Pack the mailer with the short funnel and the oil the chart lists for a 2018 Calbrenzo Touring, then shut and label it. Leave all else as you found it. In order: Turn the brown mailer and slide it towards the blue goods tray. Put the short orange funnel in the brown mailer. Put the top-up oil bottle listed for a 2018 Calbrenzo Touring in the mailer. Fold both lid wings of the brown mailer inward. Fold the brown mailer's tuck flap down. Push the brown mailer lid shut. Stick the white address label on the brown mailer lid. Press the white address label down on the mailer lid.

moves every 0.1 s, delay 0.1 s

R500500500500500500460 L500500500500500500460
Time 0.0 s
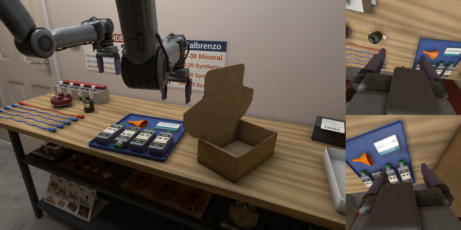C522 R504570467500600500590500457094e486519378 L422556531500600500590500457094e387512448

R502495499502500499460 L495501497502500500460
R506487499504500498460 L488502492505500499460
R510478496508500496500 L480505486509499499500
R515468495512500494460 L473506482513499498460
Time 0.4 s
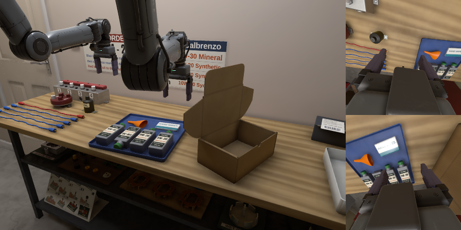C522 R506566467502600505590500457084e487520377 L419557528501600505590501457084e384514445

R518462494514501492463 L469506478515499498463
R519460495514501492500 L468506477516499498500
R518459495514500492500 L469506478515499498500
R519459495515500492500 L469506479514499498500
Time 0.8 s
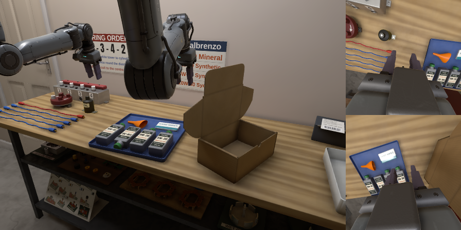C522 R514549464514596525590498456040e491521366 L405559519504596528591508460040e370521424

R519459495515501492500 L474504483512499499500
R519458495515501492500 L482502488509499499500
R519457495515500492500 L490501494505499499500
R519458494515500492500 L496501497502500500500
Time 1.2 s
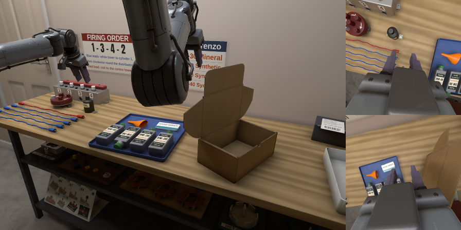C522 R522531462526585546589497455040e496521356 L395561512506590543592512463040e361521405

R518459495514501493500
R517461495513501493500
R513470496510500494500
R509480497507500496500
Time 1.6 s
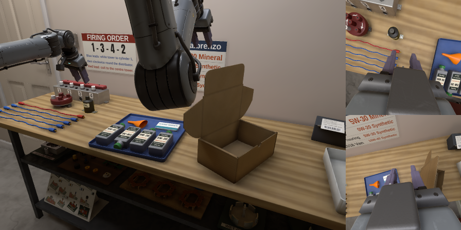C522 R530513459535571562589497454040e499519348 L395561512506590544592512463040e360521403

R504489499504500498500
hold
hold
hold
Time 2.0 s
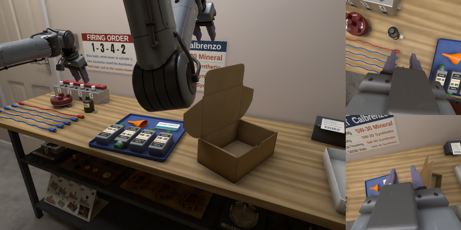C522 R531509459536567565589496454040e498519346 L395561512506590544592512463040e360521404

R500501500 L500501500
R500506500e497507501 L500506500e501506501
R500514500e497514501 L500513500e501514501
R500517500e498519501 L500517500e500518501
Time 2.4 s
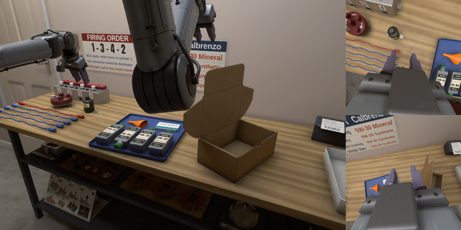C522 R531511459536567565589496454040e498520346 L395563512505590544592513463040e360522404

R500515500e499517501 L500515500e500516501
R500508500e500510501 L500508500e500510501
Re500503500 Le500503501
hold
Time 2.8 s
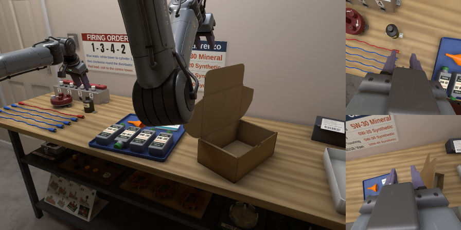C522 R531516459536567565589496454040e498527347 L395568512505590544592512463040e360528404

hold
hold
hold
B500497500
B501489501
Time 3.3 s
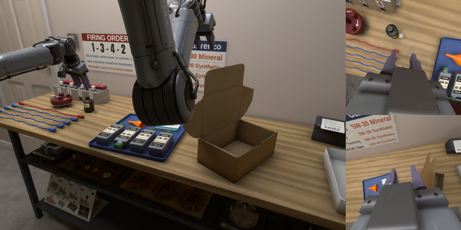C522 R531516459536567565589496454040e498527347 L395568512505590544592513463040e360528404

B501479503
B501469505
B502461506
B503453506
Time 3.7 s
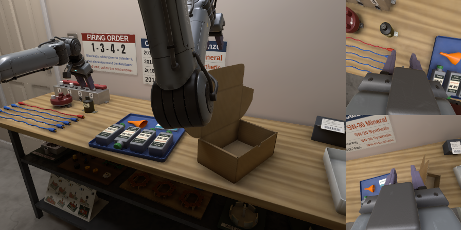C522 R538516456536567565589496455040e506527344 L401568509505590544592513464040e368528400

B503446507
B503441508
B503437509
B504435509
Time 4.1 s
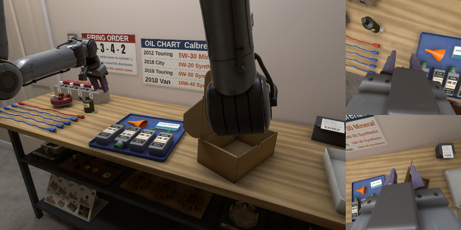C522 R561516449534567566590496457040e528527337 L423568498504590544593512466040e389528390

B504433509
B504433509
B503435509
B503438508
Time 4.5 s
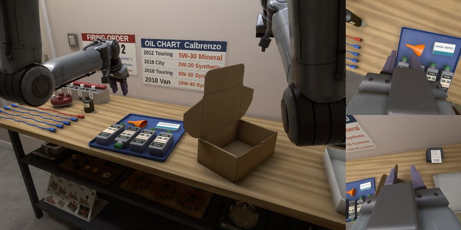C522 R587516442532567567591496460040e557527329 L447568487503590544594512469040e416528378

B503442508
B503448507
B502455506
B502463505
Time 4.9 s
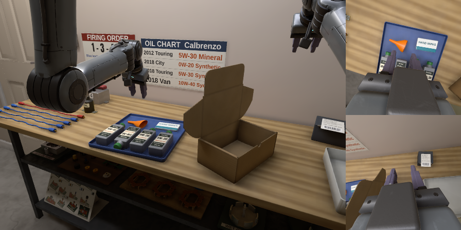C522 R606516437531567568592496461040e582527323 L466568479502590544595512471040e440528368

B502471504
B501480503
B500490502
hold
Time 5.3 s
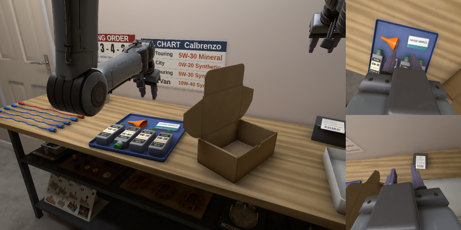C522 R618516434530567568593496463040e595527320 L477568474501590544595512472040e452528363

hold
hold
hold
hold
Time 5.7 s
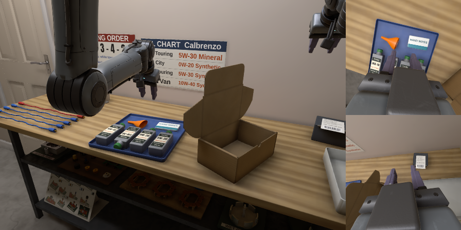C522 R618516434530567568593496463040e595527320 L476568474501590544595513472040e453528363

R499501500500500500490
R494509497498502502500
R489518494494504504500
R482529490491506507500
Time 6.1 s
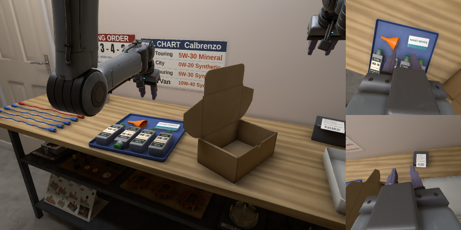C522 R616519433530569566592497461030e599526318 L477568474501590544595513472040e453528363

R475539487488508509500
R472544484487509510500
R471543484487509510500
R470542485486509511500
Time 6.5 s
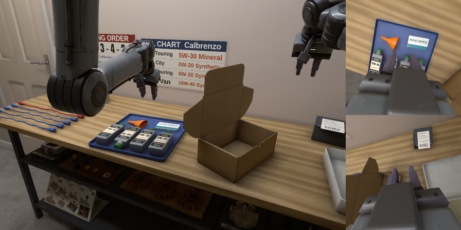C522 R606536427527583549586502450030e610522318 L477568474501590544595512472040e453528363

R471542485486508511500
R470542485487508511500
R471542484487509510500
R471541484486509510500
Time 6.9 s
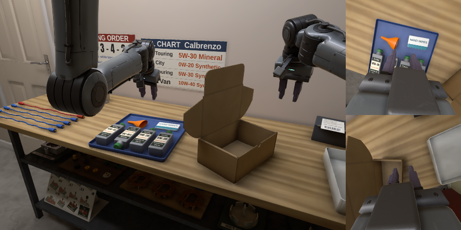C522 R594552422519593530580504440030e601525320 L477568474501590544595513472040e453528363

R471540485486509510500
R471539485487509510500
R474536486489508509500
R481526490492505506500
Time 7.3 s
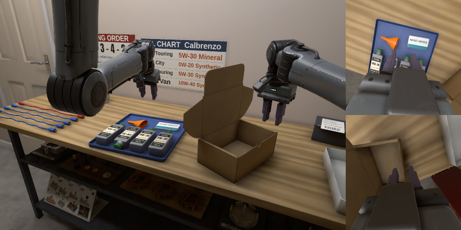C522 R581570415506599509570502429030e588528321 L477568474501590544595513472040e453528363

R489515494495503503500
R495507498
hold
R500500500500500501500
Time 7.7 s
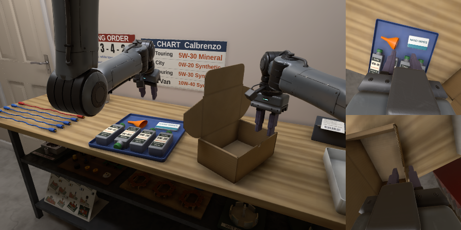C522 R575579412501600500566500425030e582529322 L477568474501590544595513472040e453528363

hold
R500500500500500500500
hold
R500501499
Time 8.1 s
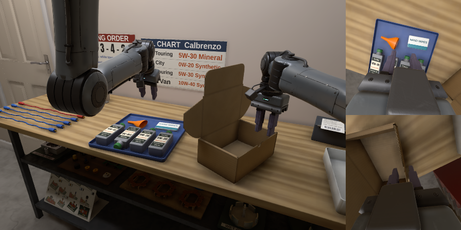C522 R575579412500600500566500424030e582529322 L477568474501590544595512472040e453528363

R496509497
R493518495500501500500
R494523496
R497524497500500500470
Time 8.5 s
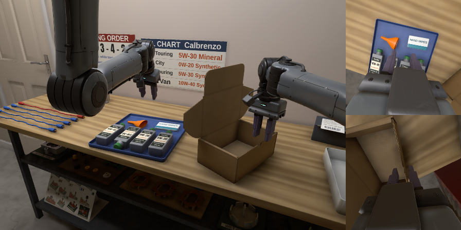C522 R573584411500600500565500424030e581529321 L477568474501590544595512472040e453528363

R498523499
R499520500
R500511500
R500503500
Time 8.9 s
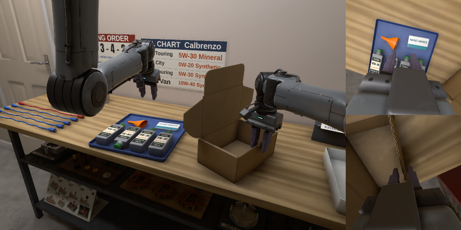C522 R572593410500600500565500424020e580529321 L477568474501590544595513472040e453528363

hold
R500500500
hold
hold
R498499503500506500500 L499501501499502501494
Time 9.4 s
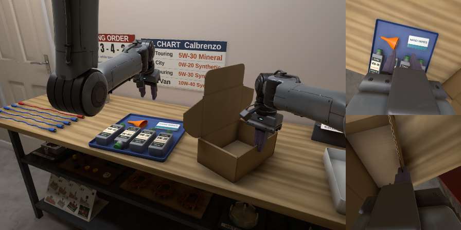C522 R572594410500600500565500424002e579529321 L477568474501590544595513472040e453528363

R496499506500512500500 L497503503499506501500
R494499509500515500500 L495506506499510502500
R492498509500517500500 L494508506498513503500
R490499510501518500500 L492508507497515504500
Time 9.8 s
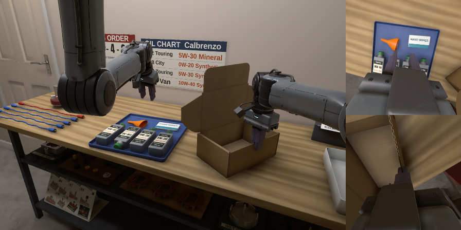C522 R570593413500600499550499413002e579529324 L475570476504591542591514461034e458529363

R490499512501519500500 L492509507497517504500
R490500512500519500500 L492510508497518504500
R490500513500518500500 L492510507497518504500
R489500514500518500500 L491509507497518505500
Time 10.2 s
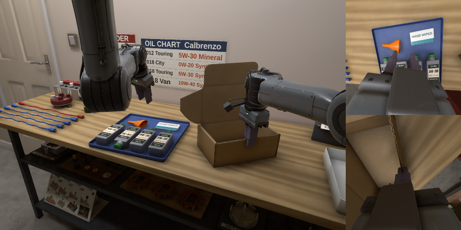C522 R566593418500600500523500403002e579529330 L472574479509593536577517438034e466529369

R489499515500518500500 L492509507496517505500
R488499516501519500500 L492508508496517504500
R488500516501519500500 L492508507497518504500
R488500517500518500500 L492508506497518504500
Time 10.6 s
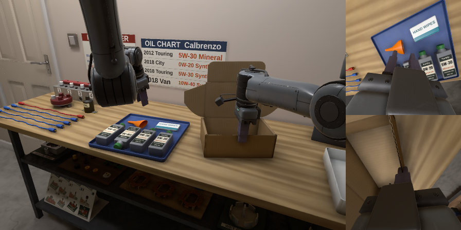C522 R562593424500600500498500400002e576529337 L469578482511595530559518421034e468529377

R488500517500517500500 L491508506497517504500
R490501516500515500500 L492509507497517504500
R493501512501511500500 L492509506497518504500
R496501506500506500500 L491508507497518504500
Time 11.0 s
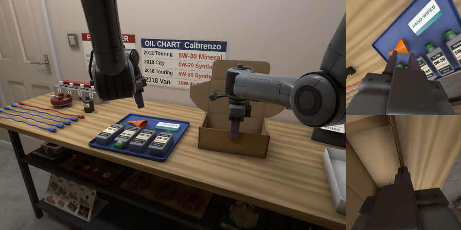C522 R557593431500600499472499404002e571527346 L465582485512597522534517408034e466528386

R499500502500502500500 L491508506496518505500
L491509506496517505500
L492509507497517504500
L491509507497518504500
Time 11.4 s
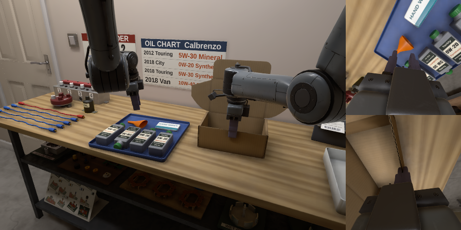C522 R556593433500600500466500406002e570527348 L461586488510599514506513401034e461526394

L491508507497518504500
L490508507497517504500
L490509507497518504500
L490509508497518504500
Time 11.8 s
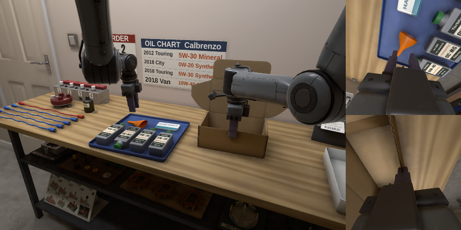C522 R556593433500600500466500406002e570527348 L457590491506600506475507403034e454522403

L491509508497517504500
L492507507498513503500
L494505504498510502500
L496504503499507502500
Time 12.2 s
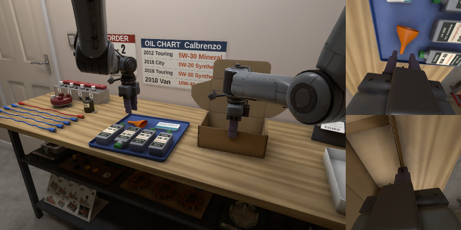C522 R556593433500600500466500406002e570527348 L453593494502600502455502411034e448518411

L497503503499505501500
hold
hold
hold
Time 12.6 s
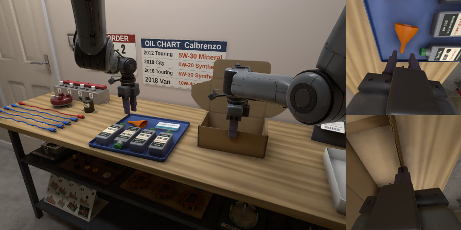C522 R556593433500600500466500406002e570527348 L452595495500600500448500415034e446515414

R500500500500500500522 L500510502
L499520503
L498524502
L499525501501500500497
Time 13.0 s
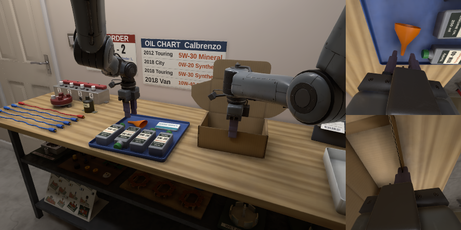C522 R556593433500600500466500406008e570527348 L451600496500600499448500415034e446514416

L500523500501500500496
L500519500
L500511500
L500503500500500501497
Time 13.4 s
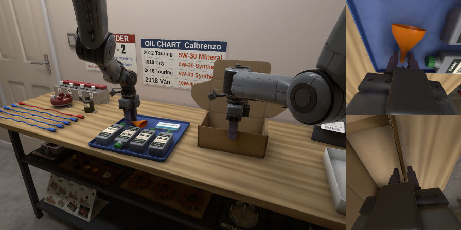C522 R556593433500600500466500406024e570527348 L451610496500600500448500415030e446512420

hold
L501500500500500500497
L500500500
L500500500500500500497
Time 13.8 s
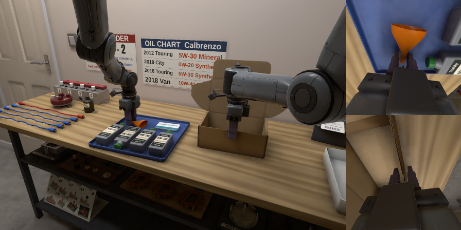C522 R556594433500600500466500406024e570527348 L451610496500600500448500415024e447511420

hold
L500500500500500500497
hold
L500500500500500500497
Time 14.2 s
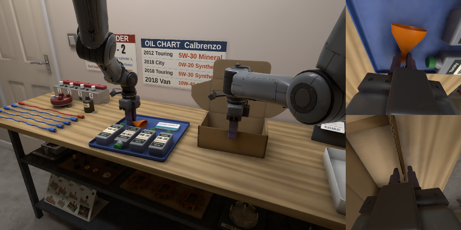C522 R556593433500600500466500406024e570527348 L451610496500600500448500415018e447511420

hold
R500498500500499499500 L500498500
R501485500501495498500 L500485500500500500497
R503471500501490497516 L502471499e498510485
